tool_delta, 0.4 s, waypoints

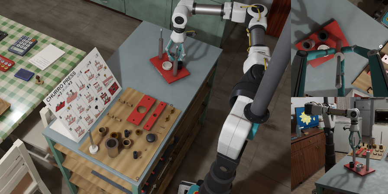R 172 1294 1304, 0 100 0, -49 0 -87, 19, tips 0 -16 199, 14 2 198, -11 13 199. Base. Camera 1461, 0 78 62, 100 0 0

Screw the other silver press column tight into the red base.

R498502500499499532499t501523491i469505489m515466487 B500500500
